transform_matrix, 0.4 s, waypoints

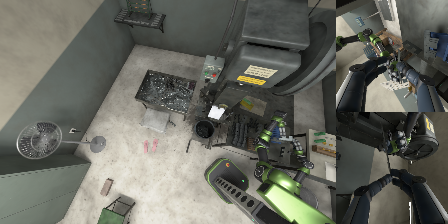R 675 75 899, 31 88 36, -53 -16 83, 0, tips 0 -7 144, 12 5 146, -12 6 146. L 637 187 907, -46 -80 -39, 66 -2 -75, 20, tips 0 19 146, 12 -18 147, -12 -18 146. Base. Camera -281 757 2167, 15 31 -94, 76 -64 -9
right matrix: -0.791 -0.529 0.308 0.675 0.447 -0.156 0.881 0.075 -0.418 0.834 0.360 0.899; gripper: 0.000; thumb: 0.000 -0.007 0.144; index: 0.012 0.005 0.146; middle: -0.012 0.006 0.146
left matrix: -0.587 0.664 -0.463 0.637 0.603 -0.023 -0.797 0.187 -0.539 -0.748 -0.387 0.907; gripper: 0.020; thumb: 0.000 0.019 0.146; index: 0.012 -0.018 0.147; middle: -0.012 -0.018 0.146
base: 0.000 0.000 0.000

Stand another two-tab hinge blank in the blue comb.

right matrix: -0.669 -0.738 0.091 0.658 0.408 -0.262 0.874 0.100 -0.621 0.622 0.477 0.927; thumb: 0.000 0.017 0.129; index: 0.012 -0.016 0.134; middle: -0.012 -0.015 0.134
left matrix: -0.613 0.590 -0.525 0.635 0.500 -0.225 -0.837 0.200 -0.612 -0.775 -0.157 0.927
base: 0.000 0.000 0.001
